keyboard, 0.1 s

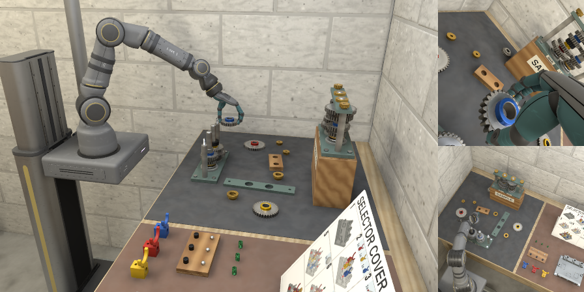R 39 474 1280, 1 100 0, 99 -1 -16, 54, tips 13 6 105, 20 73 105, 6 72 105. Base. Camera 1478, 0 41 91, 100 0 0

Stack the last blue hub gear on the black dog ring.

> a10 f4 w2 e1 x14
